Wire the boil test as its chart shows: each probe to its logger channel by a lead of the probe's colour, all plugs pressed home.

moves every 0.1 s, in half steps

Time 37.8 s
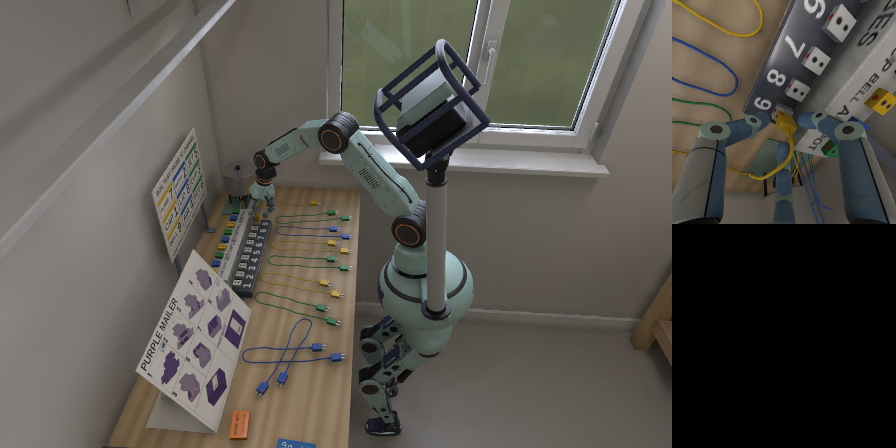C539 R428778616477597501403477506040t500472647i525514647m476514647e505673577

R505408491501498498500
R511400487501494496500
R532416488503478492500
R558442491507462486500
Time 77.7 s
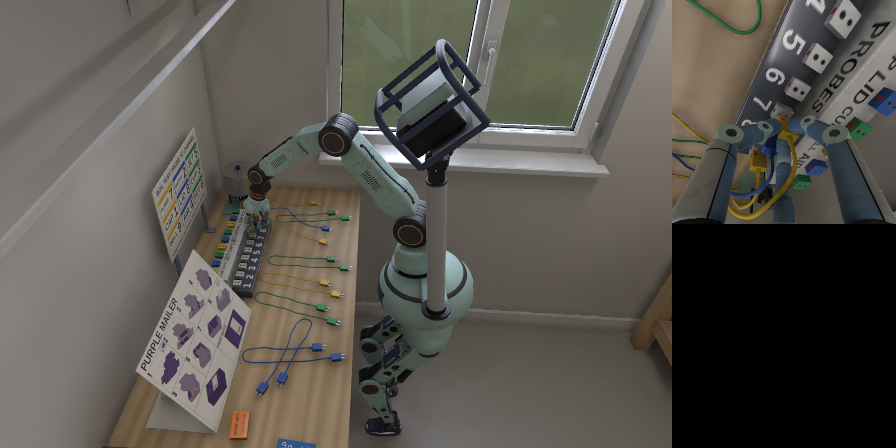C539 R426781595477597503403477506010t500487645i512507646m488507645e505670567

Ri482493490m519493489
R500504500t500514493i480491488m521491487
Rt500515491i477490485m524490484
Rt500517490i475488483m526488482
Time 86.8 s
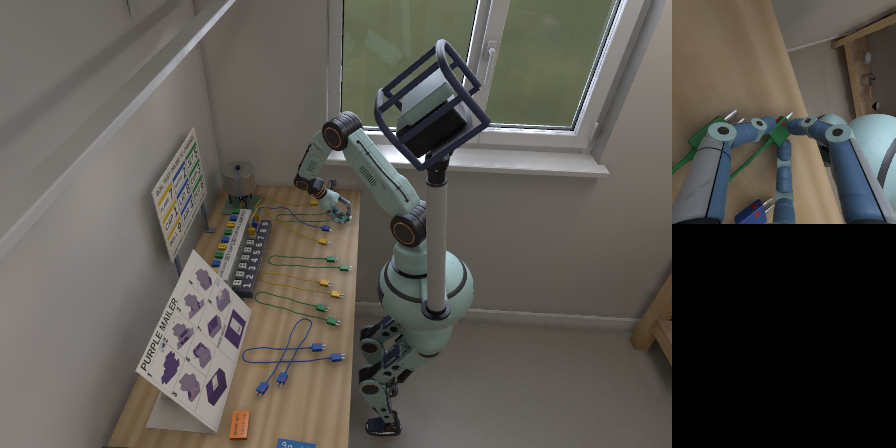C539 R513798636562578507550468420020t500481645i512507643m482511646e508680593

R500500500t500507497i495497497m510488494
R500494500t500509496i494496496m512487492
R500484500500502500500t500508497i497498499m510488494
R500462500502506501500t500505498i504502502m504492497
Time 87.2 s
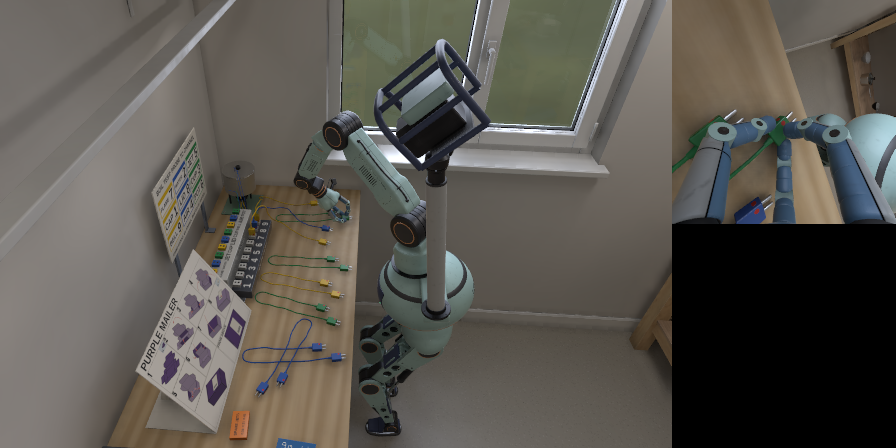C539 R513796636562578507550468419015t500481646i506504640m483511646e509679592

R499440502507516505500t500504499i506504504m503493498
R499416504516536510500
R496396505524558517500i503502501
R495386507529574521500t500505498i500500499m505493497
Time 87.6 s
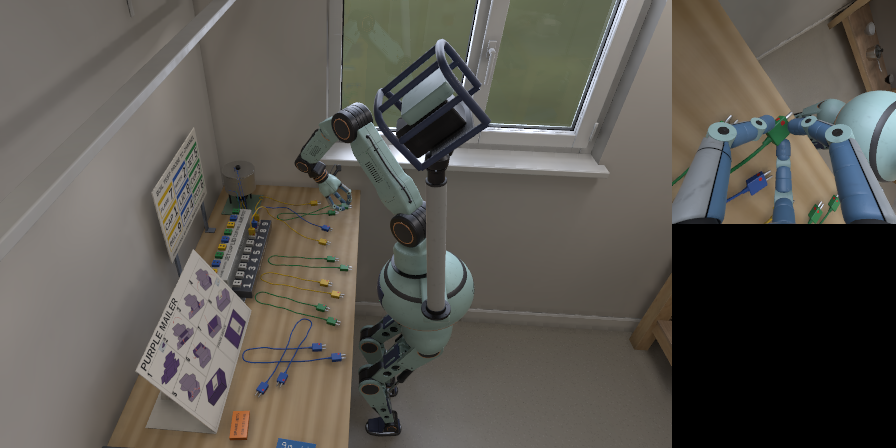C539 R512779636557582500529480406021t500480646i512507644m481510646e517669587

R497382508528582522500t500507497i498498499m507492496
R498382506526586522500t500508496i496497498m509491495
R495380507524588523500t500509496i495497498m511490494
R495376507519588524500t500510496i495497497m512489493
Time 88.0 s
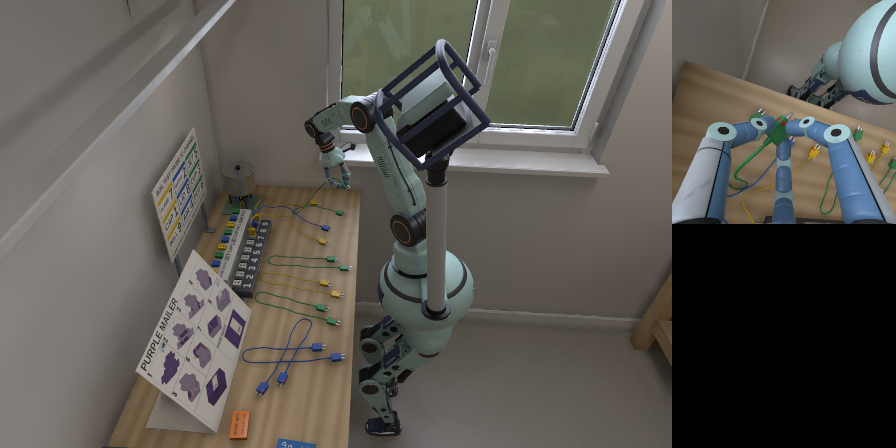C539 R511754637537592488469500405018t500481646i509505642m482510646e531657580

R498374506515588524500t500511495i495497497m513488492
R498374506510586525500
R495374507508584526500i498499499m512487492
R489386501505574521500m511486492
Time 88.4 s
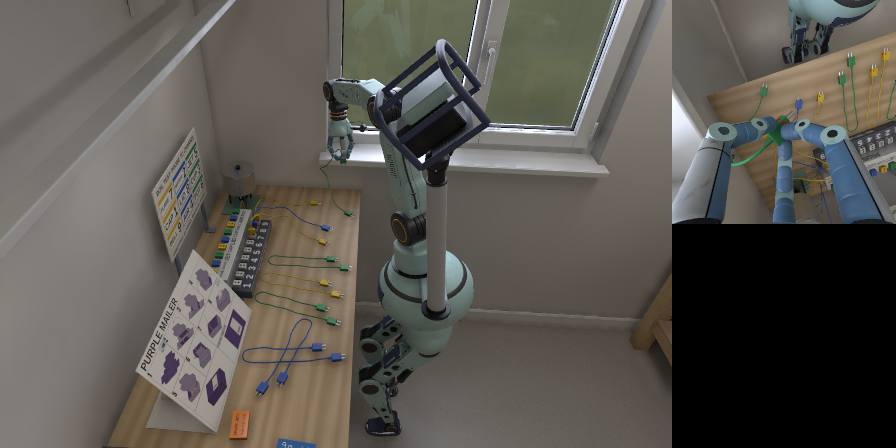C539 R510726638507598483418496443013t500481645i504502639m483511646e542650572

R475406492506562515500
R447454475508536496500
R421498460514514479500
R401530449519496469500
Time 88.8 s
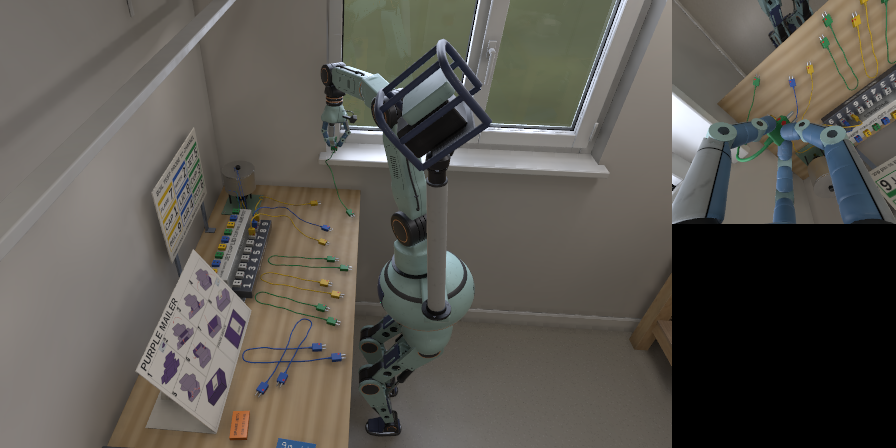C539 R499715633504599489405500470013t500481646i504502639m483511646e543649566

R394546440524488466500t501507497i504503503m505489496
R393552437529484470500t501504498i508505504m501492498
R393552437534482476500t501505498i506504503m503491497
R394550438537484483500t501507497i502501501m506490496
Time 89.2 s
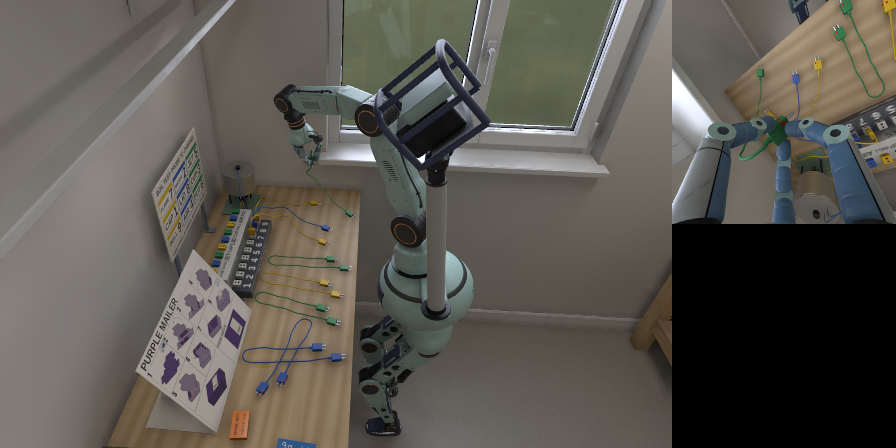C539 R477725620526596512411529464019t500480646i510506642m481510646e531652564

R395550436540484488500t501508497i498498499m510490495
R393552436544482494500t501509496i496497498m511489494
R395552436545482499500t501511496i495497497m513489493
R399552438543484504500t501511495i495498497m513488492
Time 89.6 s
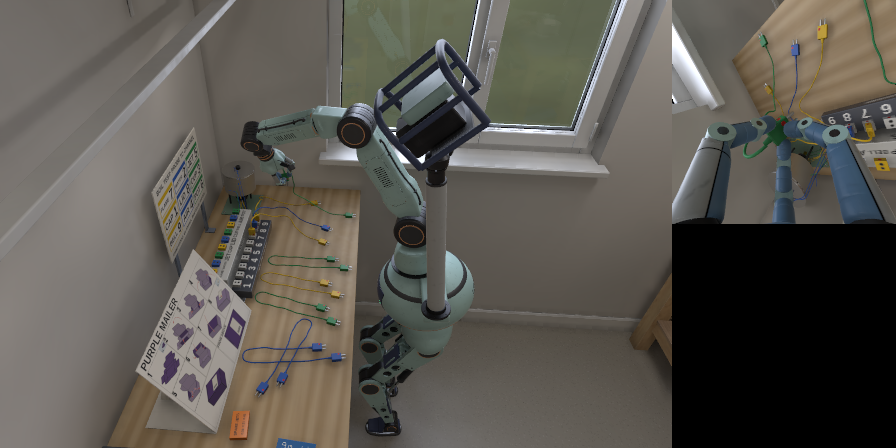C539 R454735608528585545418546466016t500480646i507504641m483510646e516659558

R399554438543482511500t501511495
R396554439543480517500i499499499m511486492
R398552439539482522500
R399552442533482522500
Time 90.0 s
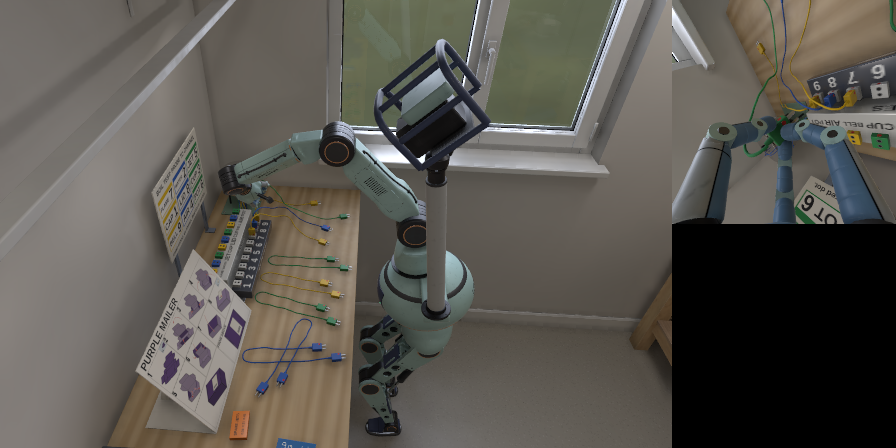C539 R431746594513569572417547470013t500481645i504502639m483511646e502669548

R401556445525484519500
R404562452516490514500
R416566462508494507500
R440564477
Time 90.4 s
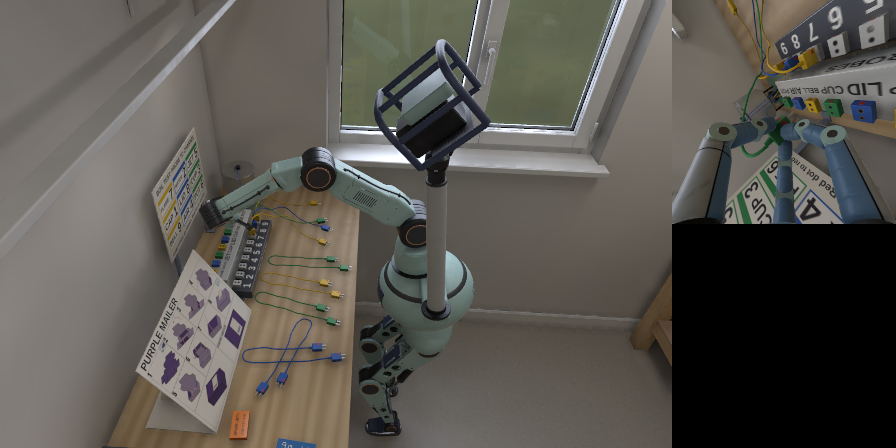C539 R410758583501559581415542469013t500481645i504502639m483511646e488686541

R465556490
R485536501499500502500t501510495m510485492
R497520503t501509496i502502502m507487495
R501506503t501505498i507504504m502491498
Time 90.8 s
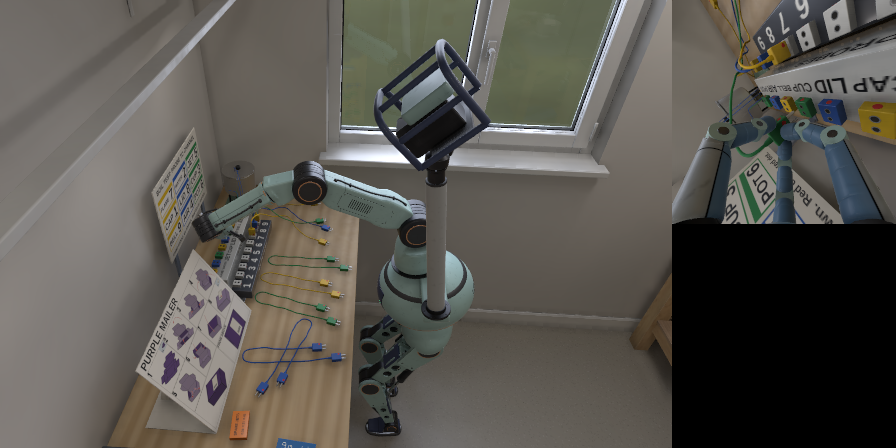C539 R405767582500559581414542469013t500481646i505502639m483511646e484694540

Rt501504498i508505504m501493498
Rt501504498
Rt501504498m504494497
hold
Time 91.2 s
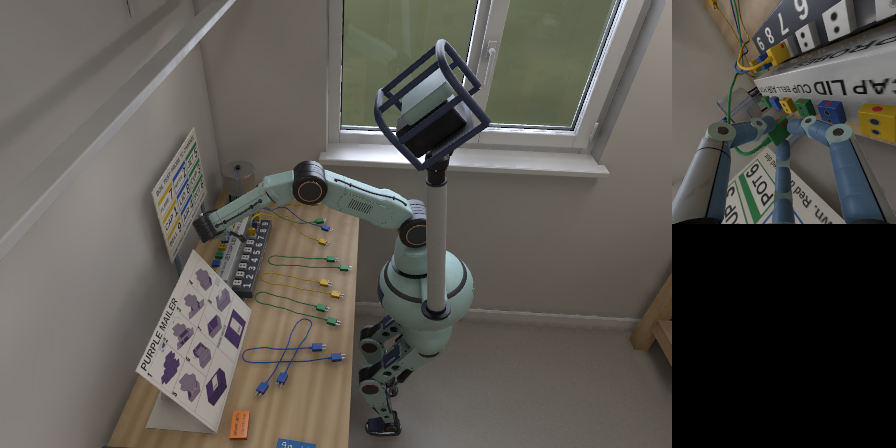C539 R405767582500559581414542469021t500480645i512507643m480510646e484694540

R499502502
R497506501501500498500
R497510501
R497512501501500498500
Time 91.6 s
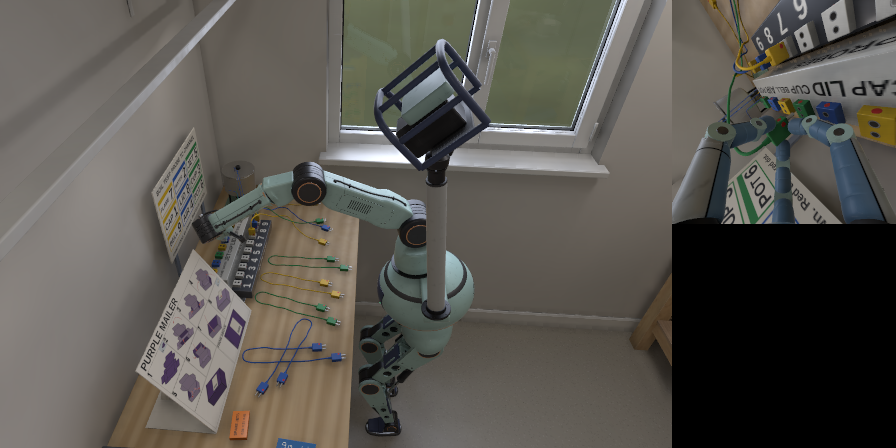C539 R405768582500559581415543469021t500480645i512507643m480510646e483696540

R497510501
R500508500503500499500m506495497
R500508500
R500508500
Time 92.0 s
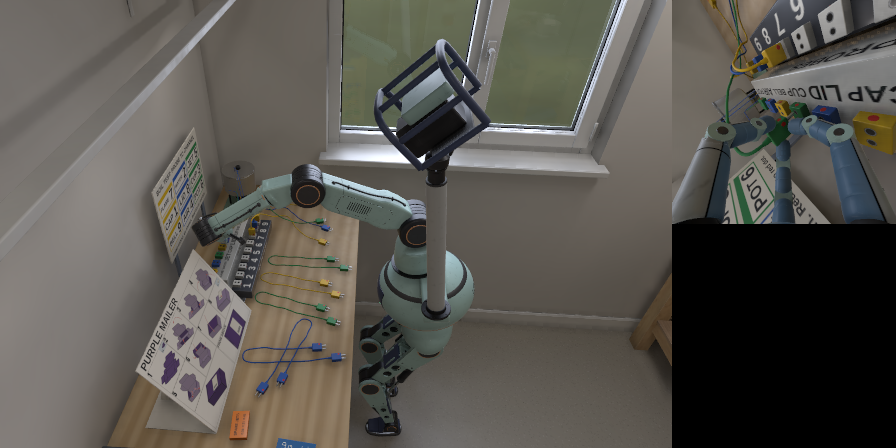C539 R405770582501558582415544470021t500480645i512507643m481510646e482698539

R500508500
R500508500
R501508498
Rt501505498i499500500m508493496
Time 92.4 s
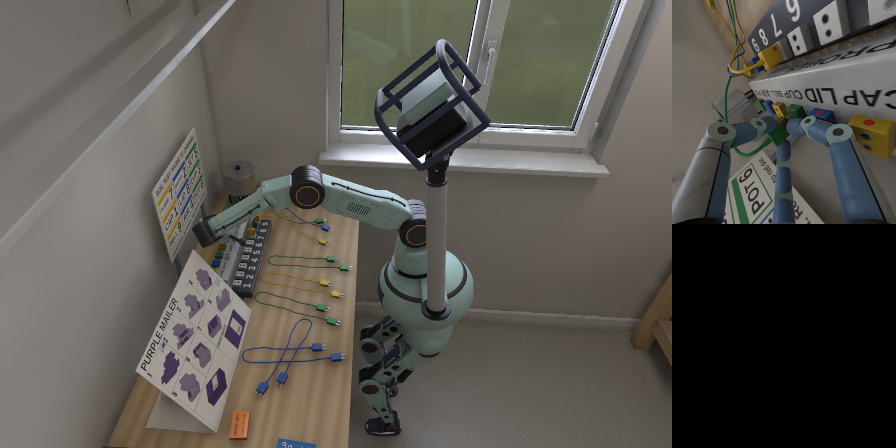C539 R405772582501558582415543470020t500480645i511506642m481510646e482698539

Rt501506498i499500500m510492495
Rt500508497i499499500m512491494
Rt500509496i498499499m514490493
R501506503t500512495i495497498m517489491
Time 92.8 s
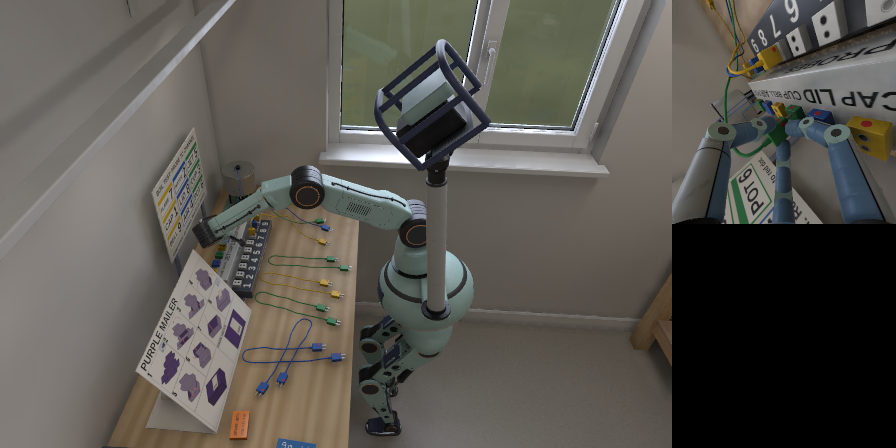C539 R405772582501558582415543470018t500481645i509505642m481510646e482698539

R501510504t500511495i494496496
R501512504m516488491
R501512504
R501510503i499500500
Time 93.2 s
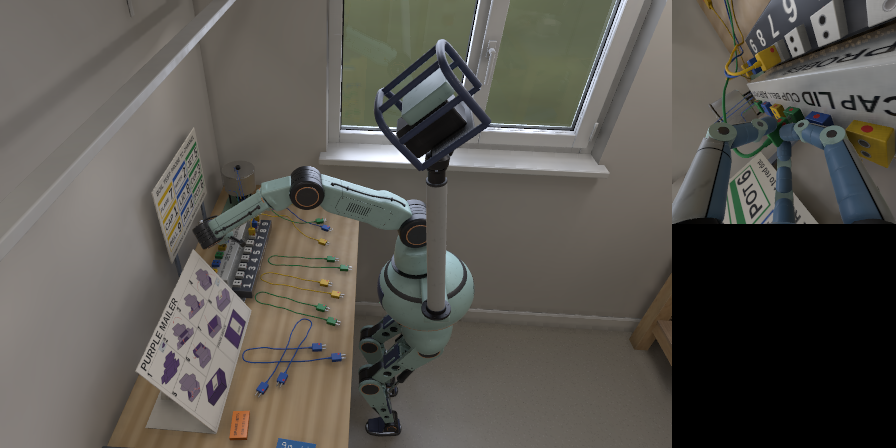C539 R405773583501558582415543470012t500482645i503501638m482511646e482699540

Ri501501501m516487490
hold
R499508502
hold
Rt500515493i497499498m522484486
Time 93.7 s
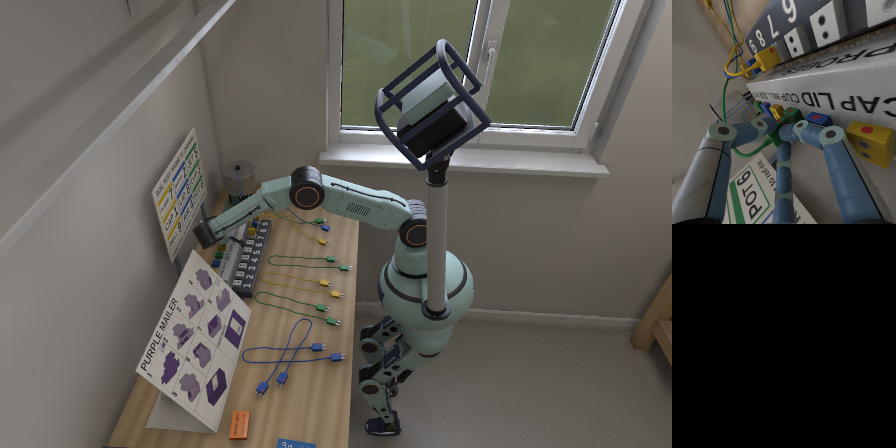C539 R405773583501558582415543470012t500482645i503501638m482510646e482699540

R500502500t500517491i494498496m524483484
R501500498t500510495i497499498m515489492
Rt500501499i501500501m502498499
Rt500497500i504502502m498500500
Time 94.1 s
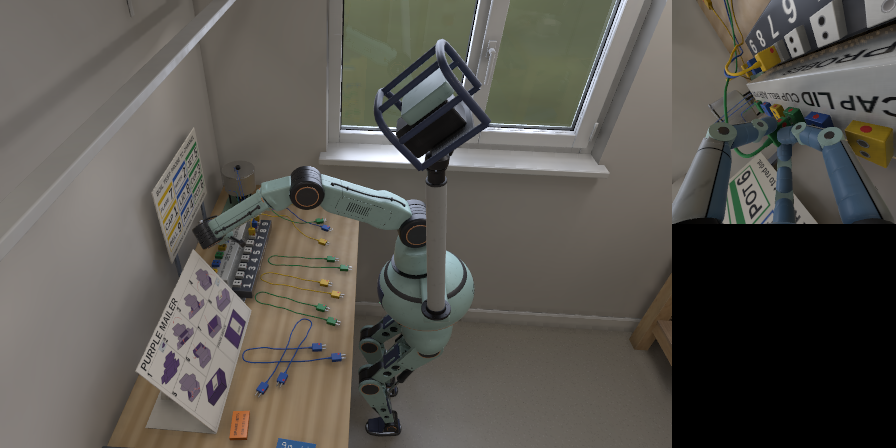C539 R405773582501558582415543470011t500482645i500500637m482511646e482699539

Rt500496500i506503502m496501500
Rt500496501i506503502m497501500
Rt500497500
Rt500499500i505502502
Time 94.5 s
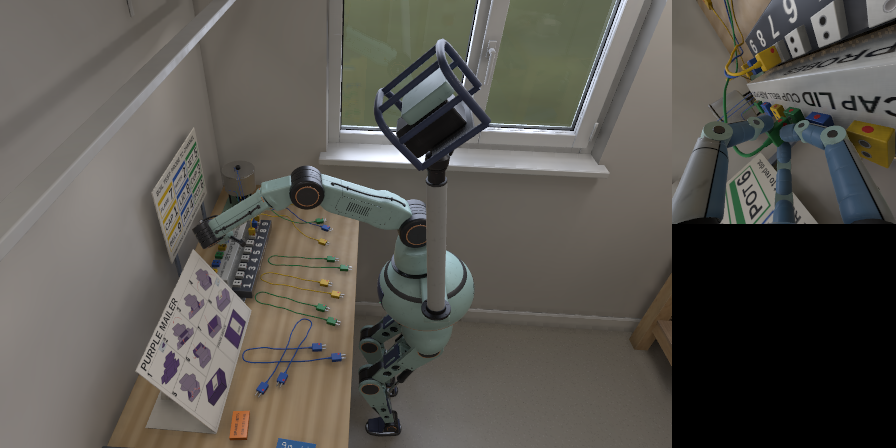C539 R405773583501558581415543470019t500477645i504502638m478513646e482699540

Ri505502502m501499500
R501500503492504504500t500497501i516508505m499501500
R499496515471512516500t500496501i522512507m498501500
R499494521453522526500t500494501i528516508m496502500
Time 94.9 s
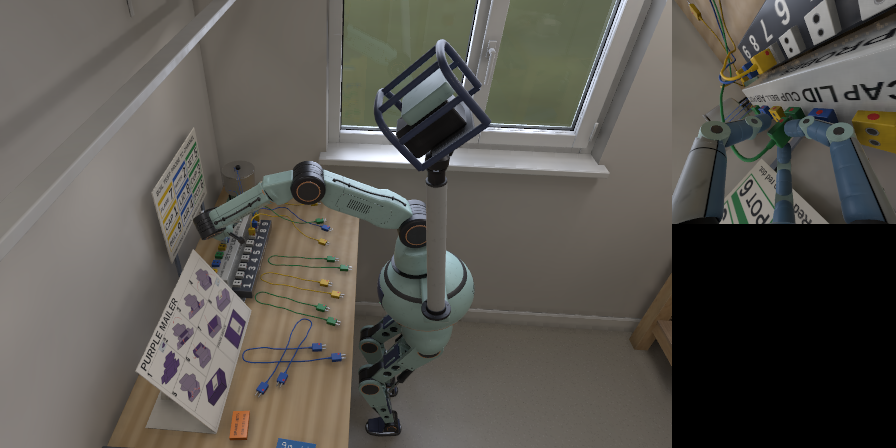C539 R405772584501569572410533470028t500474646i513505641m477513646e483696542

R501494515437530535500i528518508
R502492507429534541500t500498501i524517506m499501501
R506490506422536543500i519513504
R507490509424534542500t500503500i503503502m503499500
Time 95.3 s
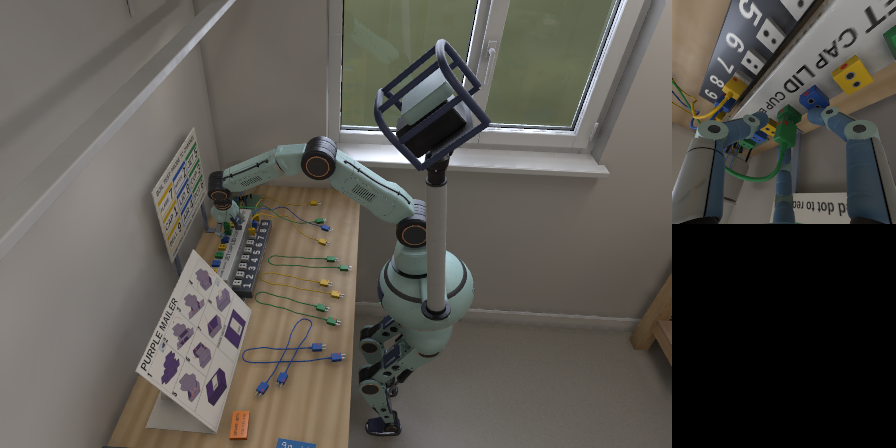C539 R406771585489595529401493487051t500471647i536522648m475515647e491682554

R506490513432530538500t500503500i493496500
R502490511447524530500t500505500i488493499m505497500
R500494506471514517500t500504500i487492499
R499498502t500504498i494496497m505496498
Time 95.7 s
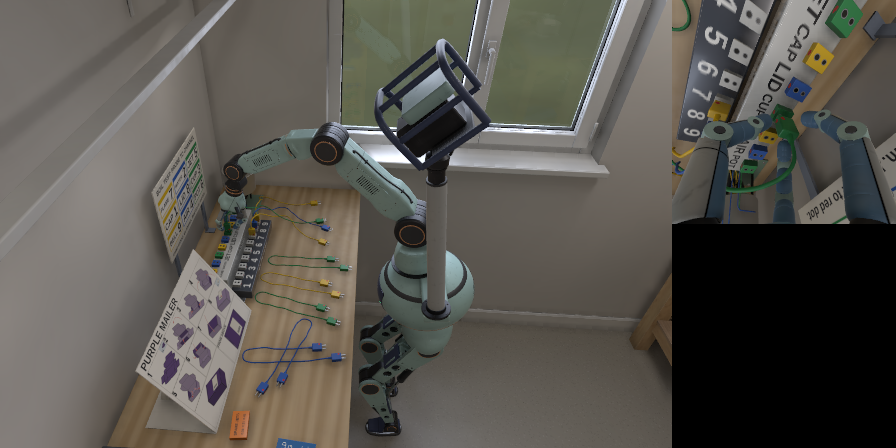C539 R406770586474597502404474507034t500476647i524515647m480512647e498675563

Rt500501500i497498499m501499500
Rt500510500i490493500m508495500
Rt500509501i492495501m509495501
Rt500510500i490494500
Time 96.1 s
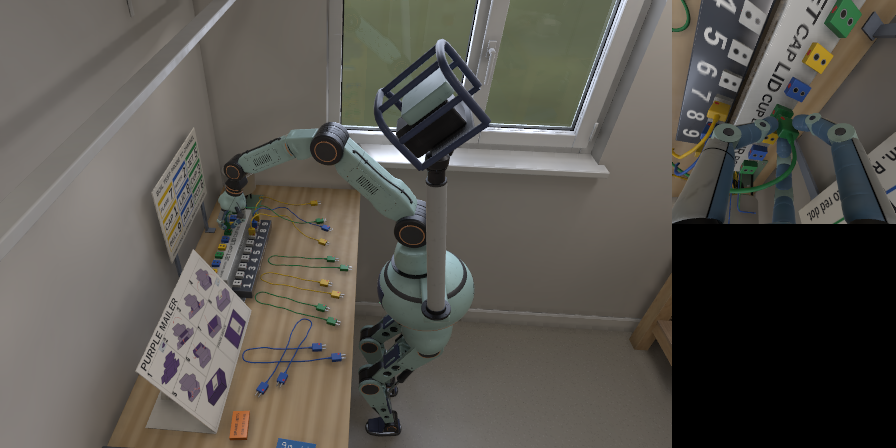C539 R406770586474597501404474506017t500485647i516509647m487508647e499675564

hold
Rt500499500i495497500m501500500
Rt500508496i490494494m511494493
Rt500515492i482490488m520489487
Rt500514493i484491489m519489488
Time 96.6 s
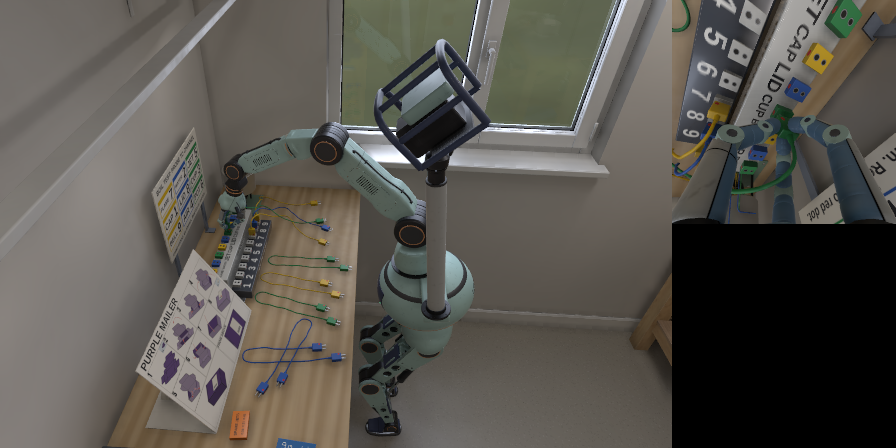C539 R406770586474597501404474506010t500487646i513507646m489506646e498675564

Rt500512494i485493491m516491490
Rt500512494i485492491m517491490
Rt500513493i484492490
Rm517491489
Rm518490489
R500498500i483491490
R500494500t500514493i483491489m518490488
R500488500m519490488
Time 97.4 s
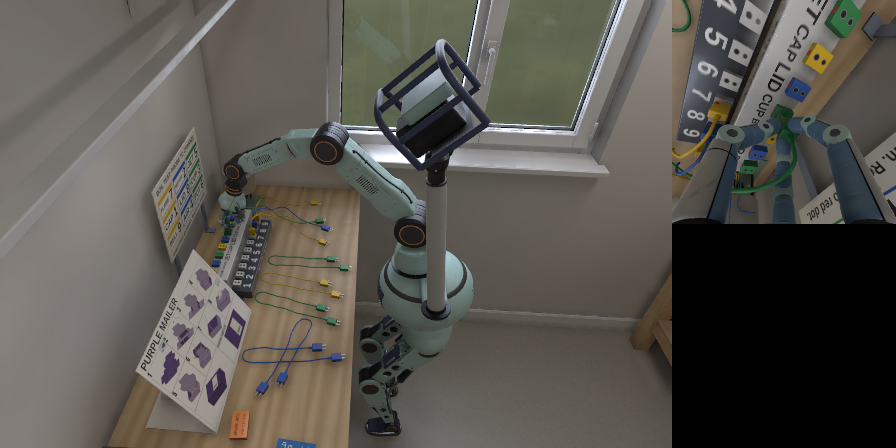C539 R406770586474597501404474506010t500488646i513507646m489506646e499675564

R500476500
R513472498t500516491i480490487m521488486
R539478497501500498500
R563492496499500496500
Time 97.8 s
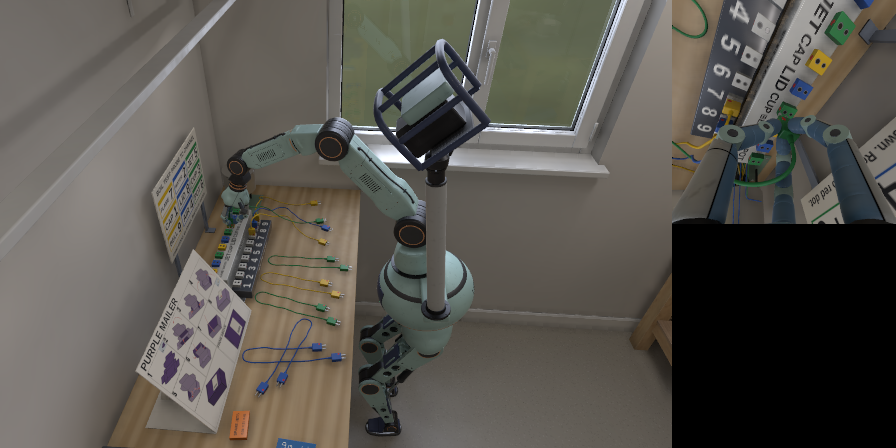C539 R411765586475597502404474506009t500488646i512507646m489506646e502671563

R578516495499502496500i480489487m522488485
R573540496499502496500t500517490i478488485m523487483
R549554498m524487483
R525552500499502497500
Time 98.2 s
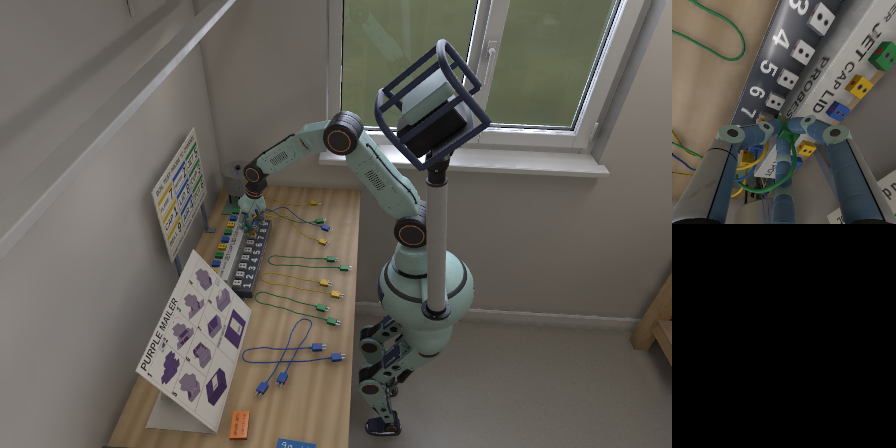C539 R424772585476597502403476507009t500488646i512507646m489506646e508666562

R509536499t500518489i477487483m524486482
R503518499i476487483m525486482
hold
hold
hold
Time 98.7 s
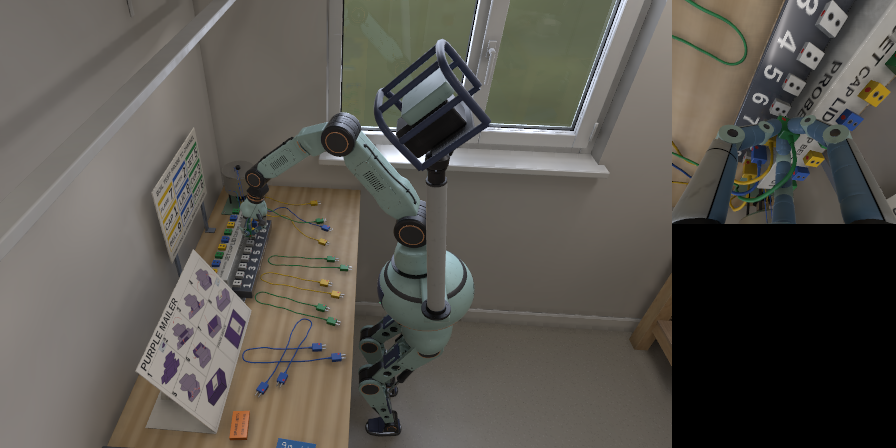C539 R425777585477597501403477508009t500488645i512507646m489506646e507667562

R500508500503496499500
R501514498
R501514498503498499500
R500510500
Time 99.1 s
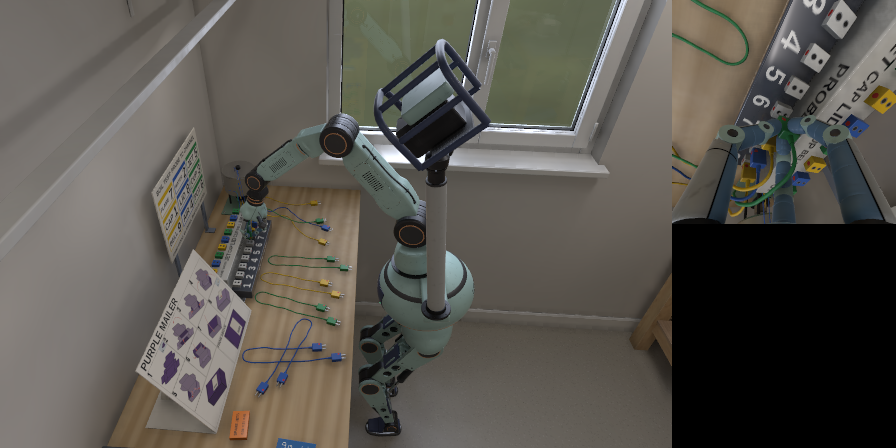C539 R425780585478598503403478506009t500488645i512507646m489506646e506668562

R500508500
R500506500
R500508500
R500508500
